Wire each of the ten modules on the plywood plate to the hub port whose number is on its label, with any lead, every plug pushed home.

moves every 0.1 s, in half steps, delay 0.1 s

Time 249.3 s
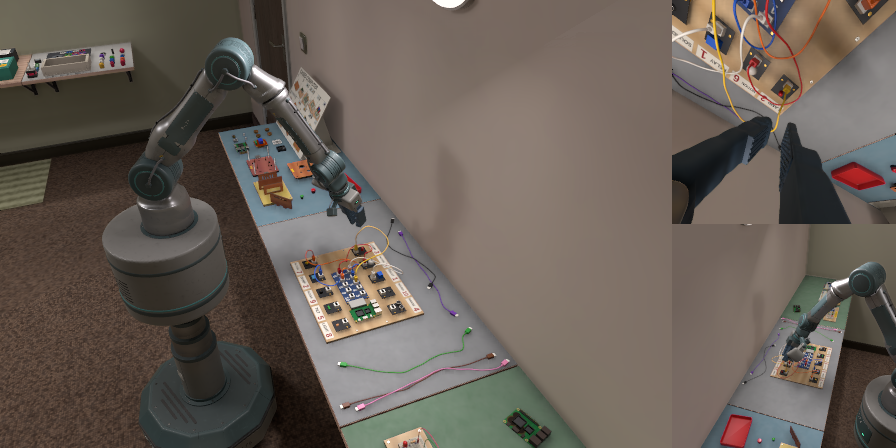C536 R509734579531591526429504570017e427602563

R576492551480466491500
R577510553480466491500
R581522555480466491500
R580540552480466491500
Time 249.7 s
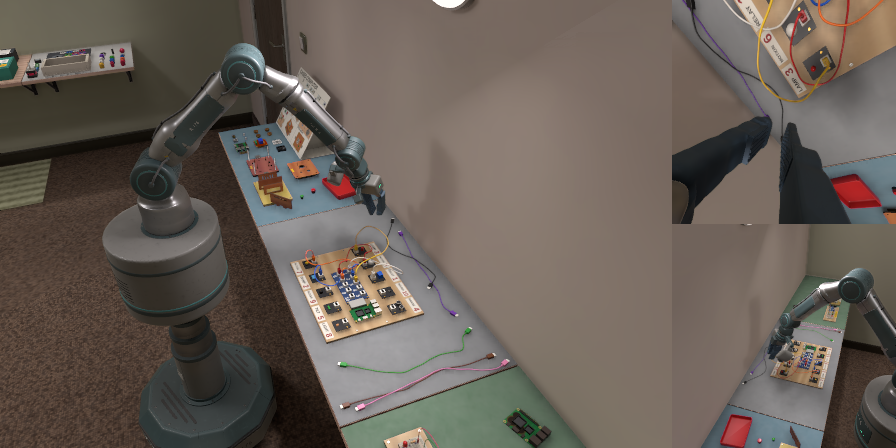C536 R524733590530593520415517550017e434607570

R576554549480468491500
R563568540482472490500
R546570532486476491500
R526566517489482494500
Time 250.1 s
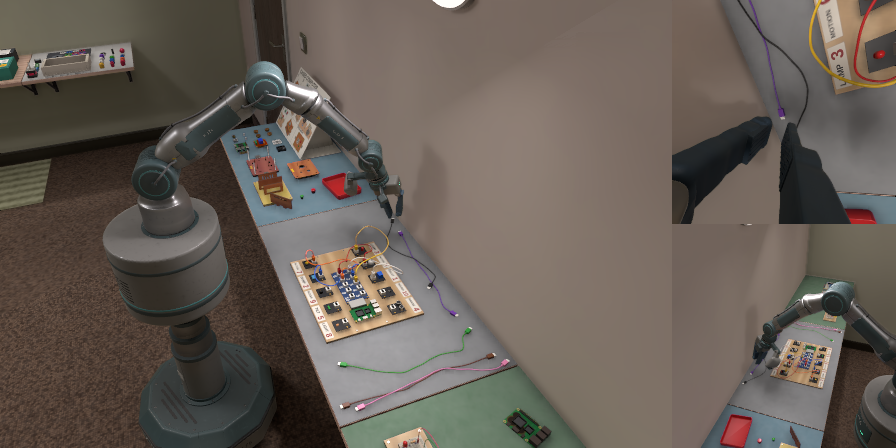C536 R539745599531594514408526528017e445622578

R514556509493488496500
R505542504497494497500
R502528501499496497500
R498512499
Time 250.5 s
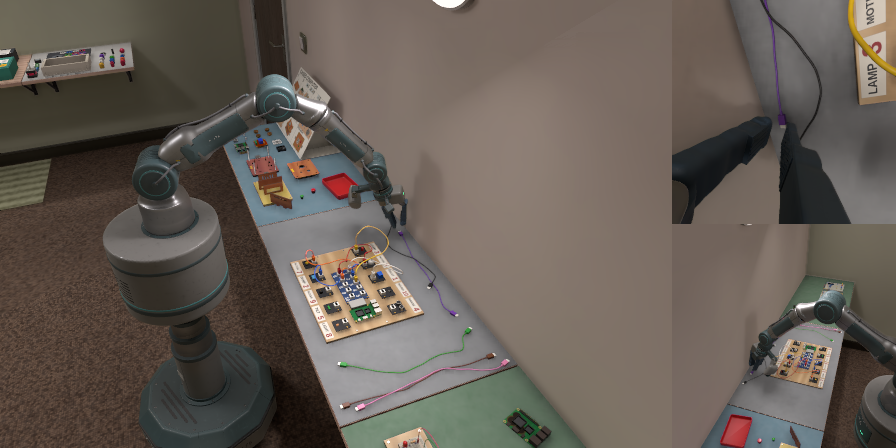C536 R543756601532594512406529519017e451632581

hold
hold
hold
hold
R497514501
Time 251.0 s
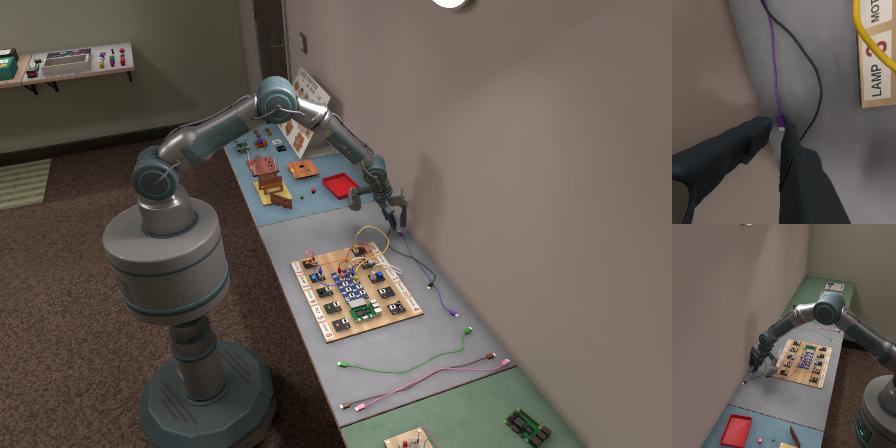C536 R542757601532594512406530519017e451633581

R497530501
R496536501498500499500
R498524499
R496512499
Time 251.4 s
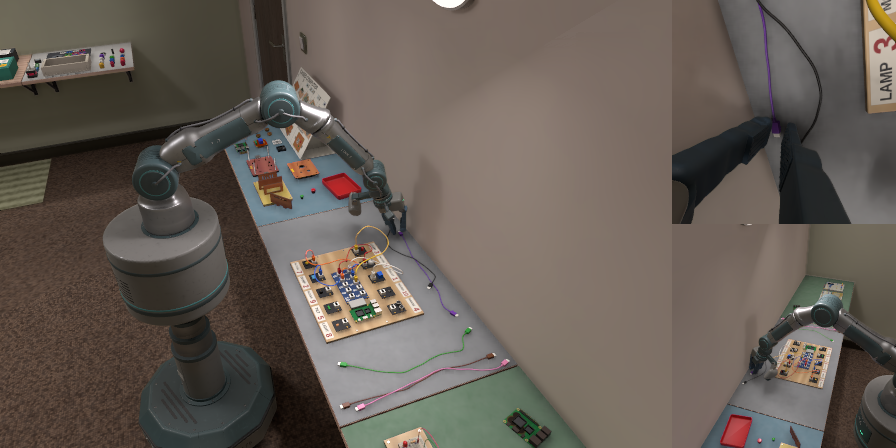C536 R542763601532594512406530519017e453636581

R496506499
R487502502
R475500504
R466496506
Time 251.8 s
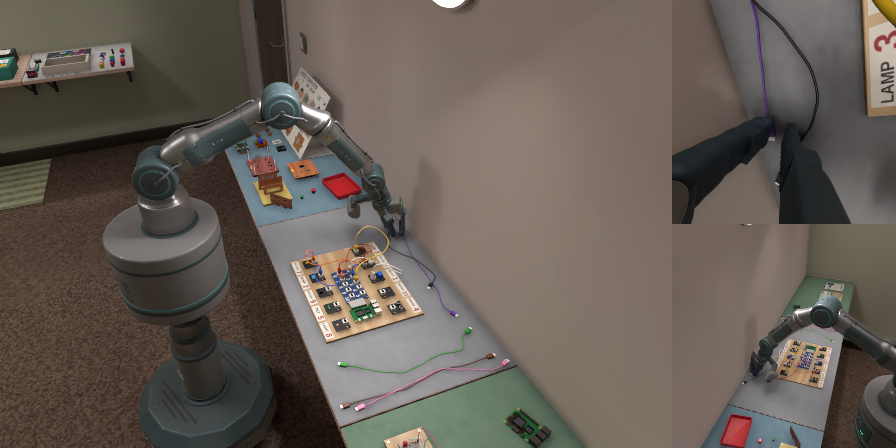C536 R541765601532594512406530519017e454637582

R466494506
R466496506
R466498506
R466498506
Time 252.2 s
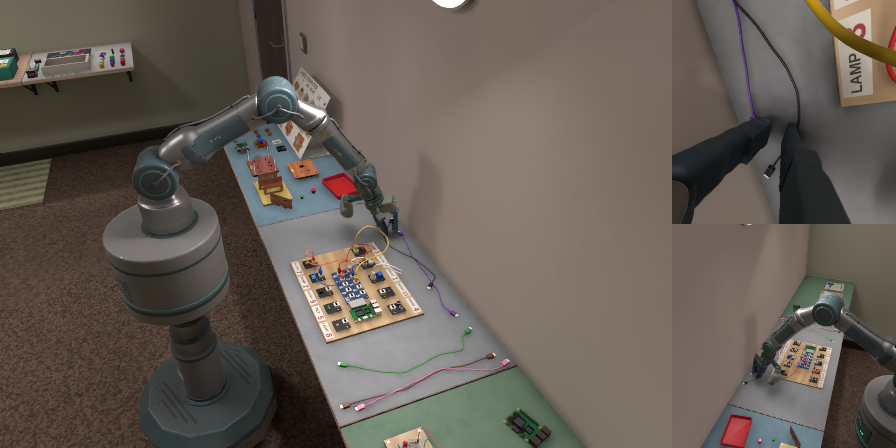C536 R535765602533594511407530519017e452634583

R466498506
R466498506
R466498506
R466498506
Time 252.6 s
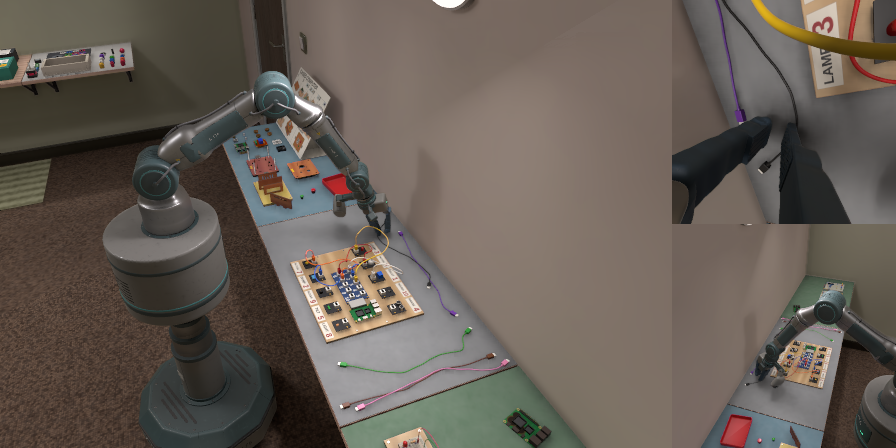C536 R529765603533594511407530519017e450630584

R469496504
R482492502
R497484501
R507466498
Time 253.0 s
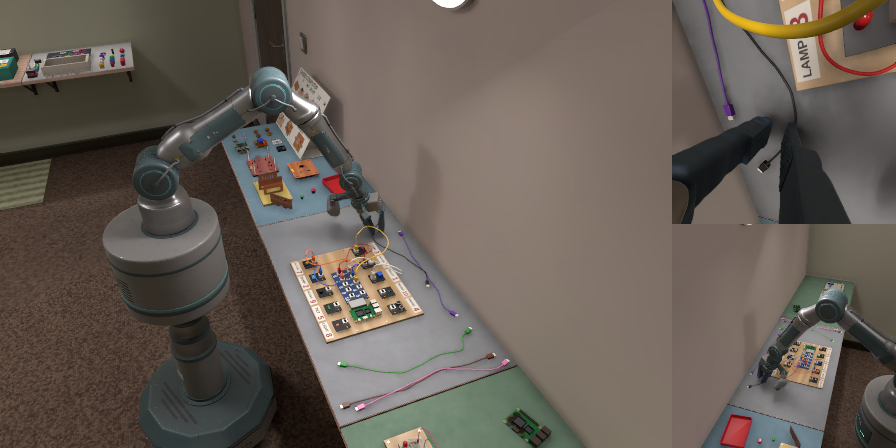C536 R525764604533594511406530519017e448627584

R507452498
R503460497
R500480500
hold
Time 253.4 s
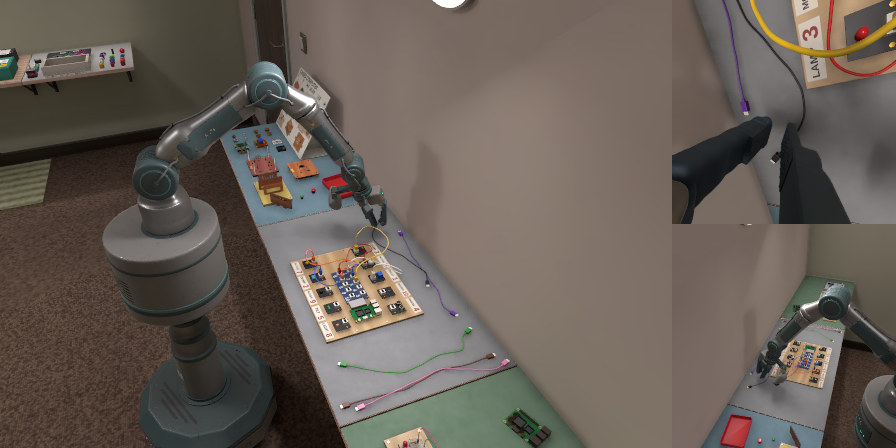C536 R526757604532594512406530519017e445624584

hold
hold
R496490499504506501505
R498484499508512503500
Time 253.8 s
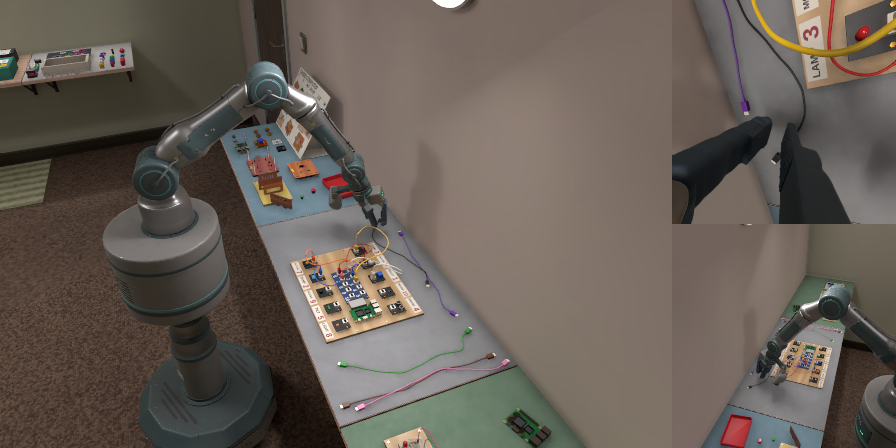C536 R526757604532594512406530519017e445624584

R498476499509520503500
R497474501513524504500
R495472503515530507500
R496472501518534508500
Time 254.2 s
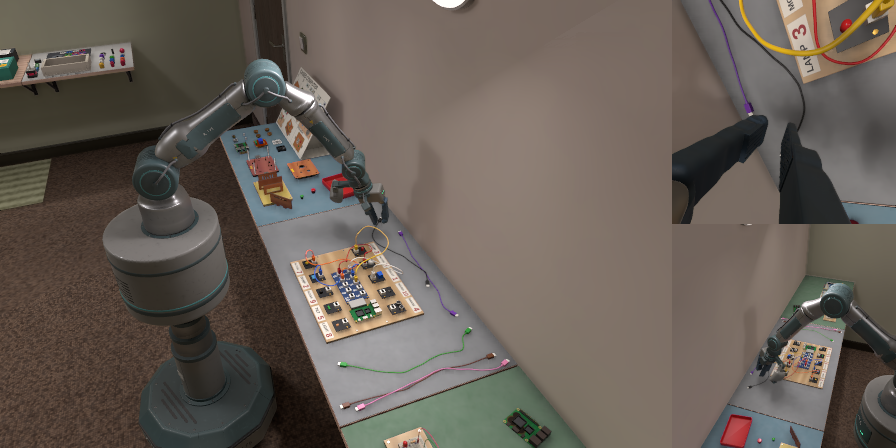C536 R526753604531594514409525534022e444621583

R497474501518534508500
R497474501520534509500
R495478503520534511500
R495480503520534511500
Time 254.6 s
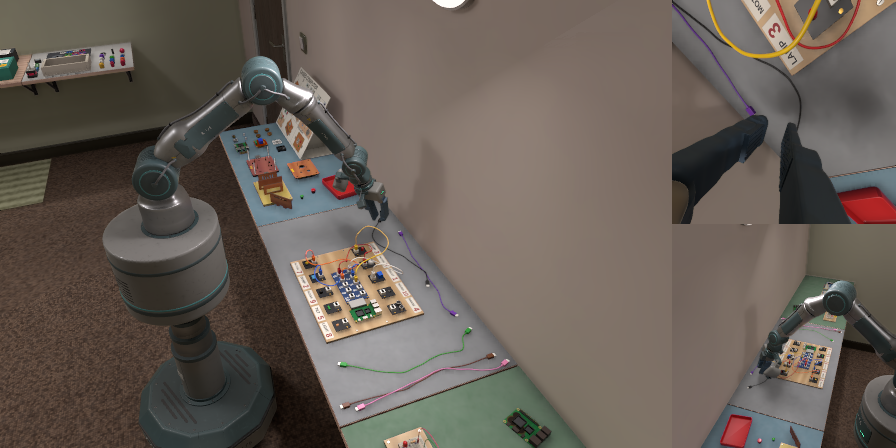C536 R526749604529594519419513557022e443619581

R495482503520534511500
R497482503520534511500
R497482503521534511500
R497484503521534513500
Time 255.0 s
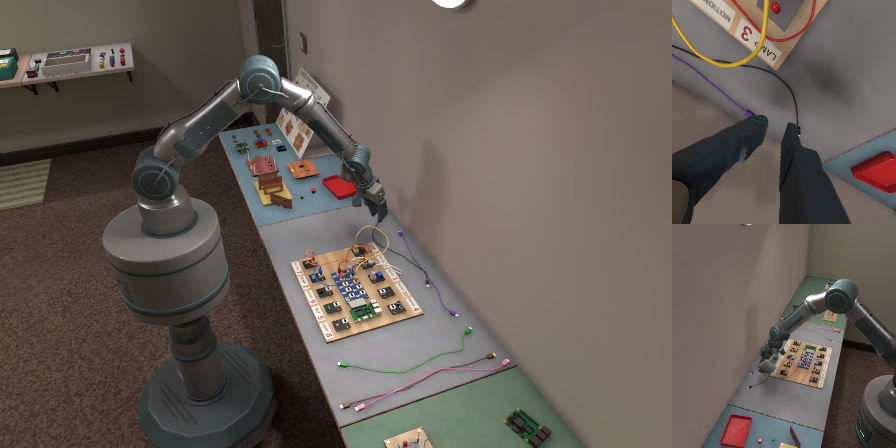C536 R525746605527593525435498576022e442618579

R497484503521532513500
R496486505521532513500
R496486505521532513500
R496488505521532513500
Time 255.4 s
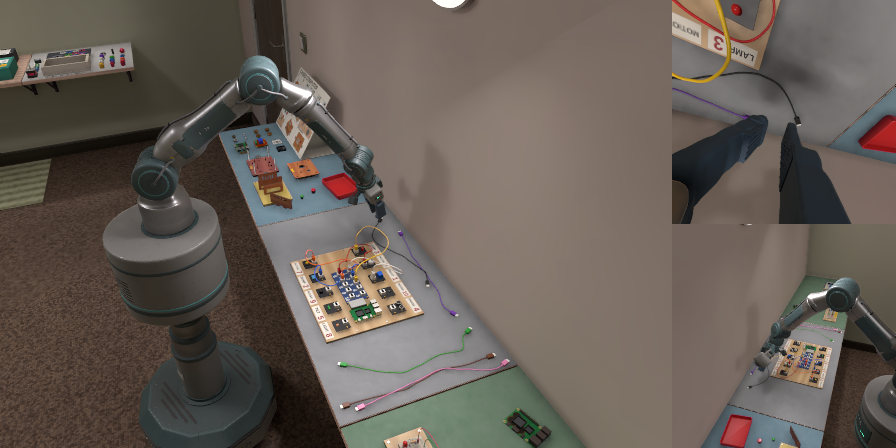C536 R525743606525591533455481587022e442617576

R499488504521532513500
R499490504520532515500
R499490504520532515500
R498492506522530516500
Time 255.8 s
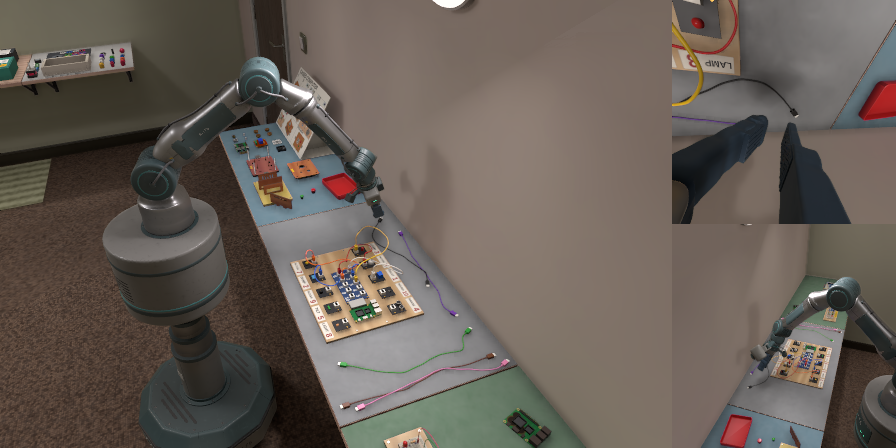C536 R525742607523589540478465591022e442617574

R496492505522530516500
R498492506522530516500
R498492506522530516500
R498494506521530518500
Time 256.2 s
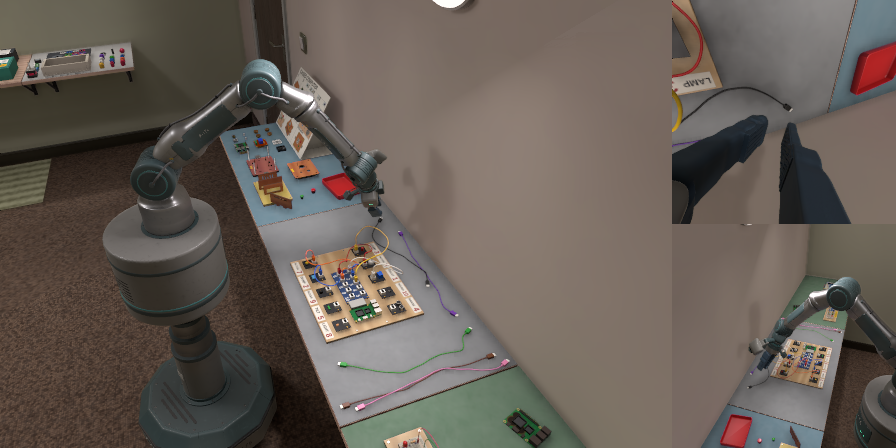C536 R526740608523585548502450587022e443618572

R500496506521530518500
R499496508521530518500
R499496508523528518500
R500496506523528518500
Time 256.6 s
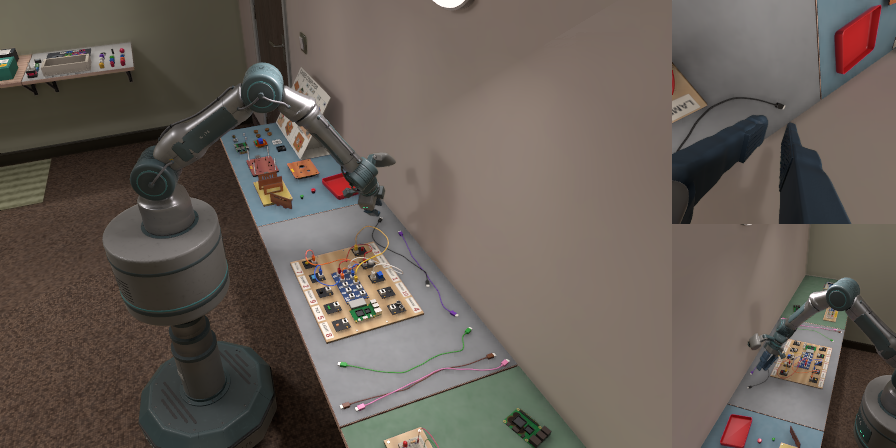C536 R526740609523580556527440575022e445620570

R501498504523528518500
R500498506523528518500
R499500508523528518500
R501500509523528520500
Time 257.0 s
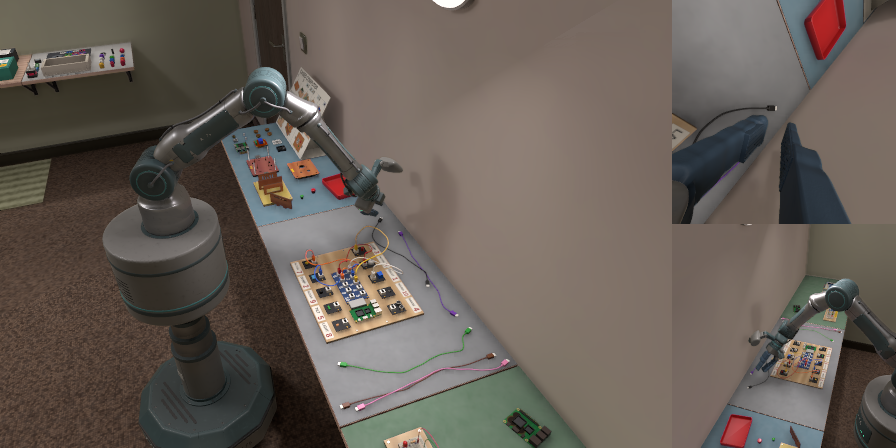C536 R526740610525573564548434557022e446622568

R501502509523526520500
R503502509523526520500
R501504509525526521500
R503504509525526521500
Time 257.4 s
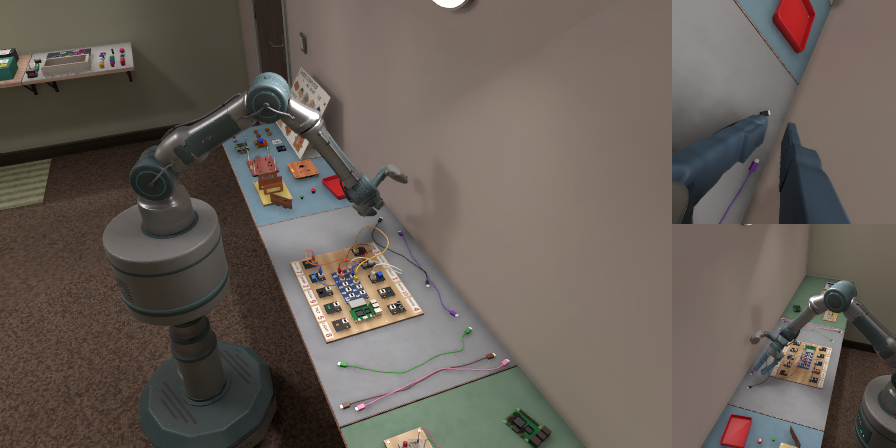C536 R527741612527566570567435536022e448625566

R503506509525526521500
R502508511525524521500
R502510511525524521500
R504512512525524521500
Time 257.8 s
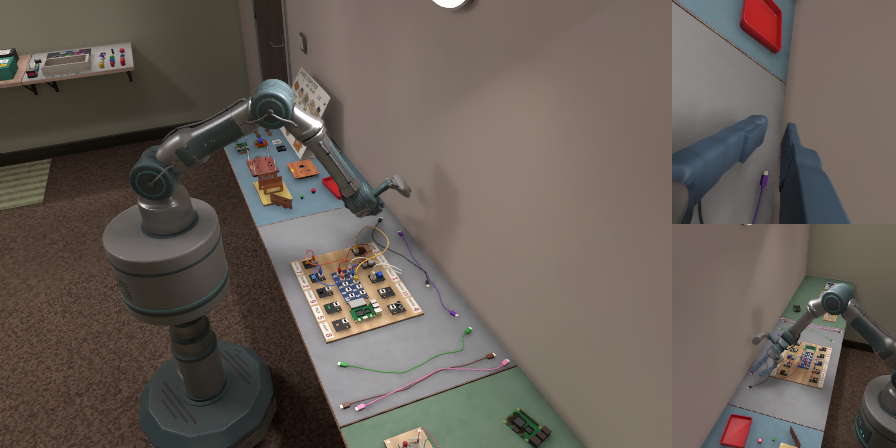C536 R529743614530558576581442512022e451629565

R504516512524524523500
R504518512524524523500
R504524514524522523500
R505526516525522521500
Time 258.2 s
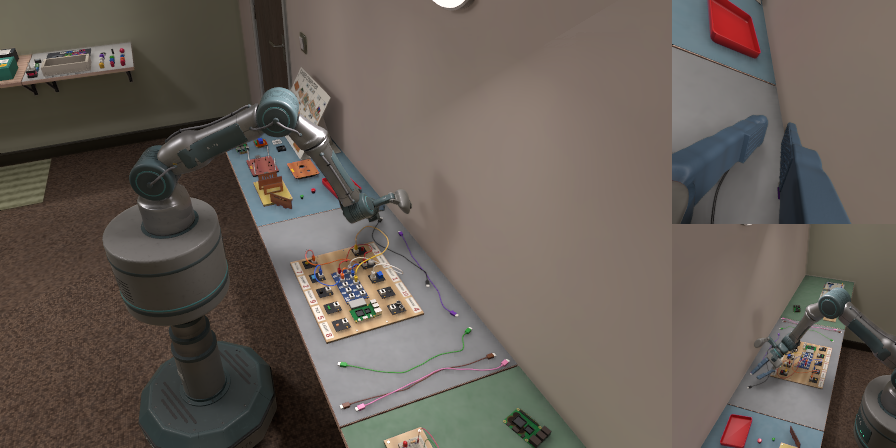C536 R530747617534550579589456489022e454635565

R505530516525520521500
R505530516521518520500
R506530515518516516500
R504528514515512513500
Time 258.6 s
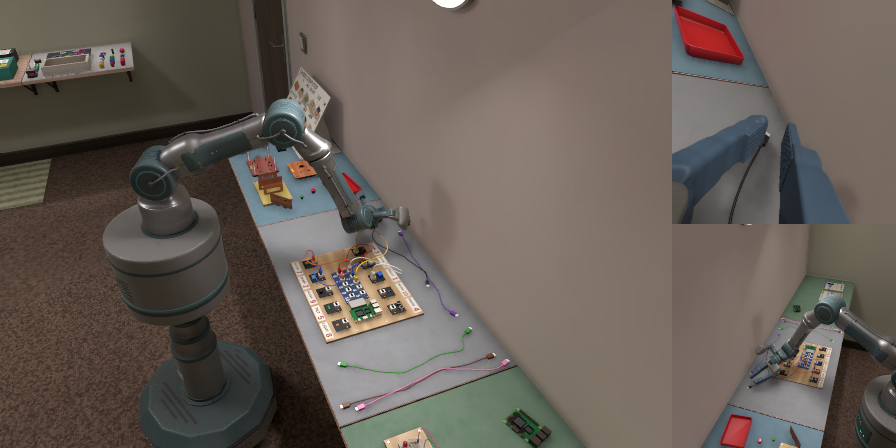C536 R532754620538543582592473472022e457643566

R501524511510508508500
R500514506507506504500
R499506504
hold
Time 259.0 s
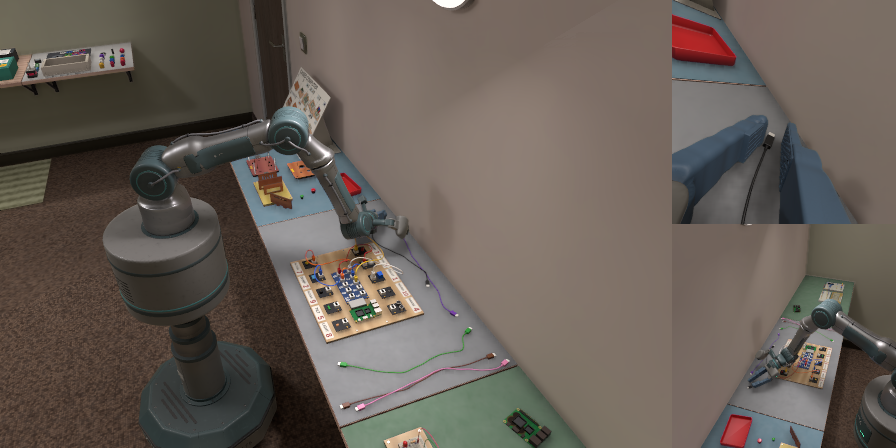C536 R532758622540540582591480465022e459649567

hold
hold
hold
R498506506500510500494
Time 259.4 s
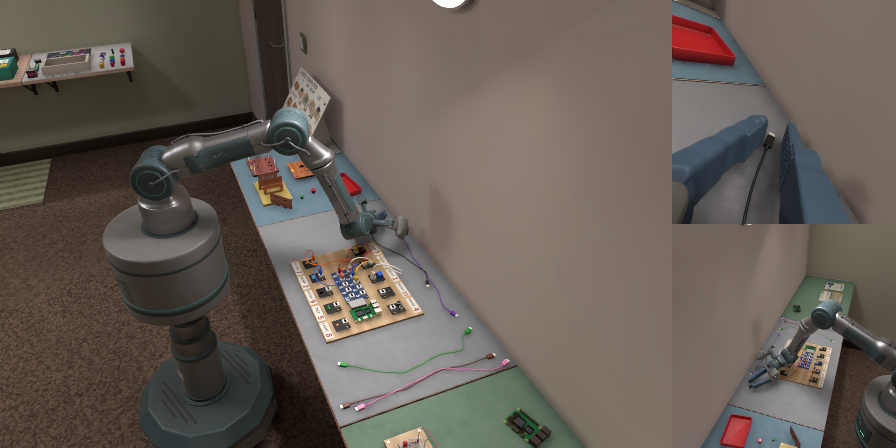C536 R532758622540540582591480465022e460650567

R498516512500518500500
R495520515
R497514509500506500500
R499508504
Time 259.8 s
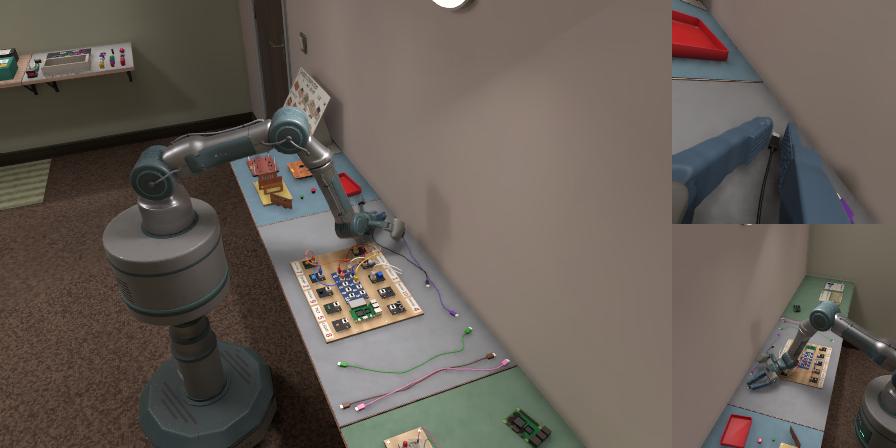C536 R532762624547540579588480458016e460651570

R497504501
R497506501
hold
R497506501498500499492
hold
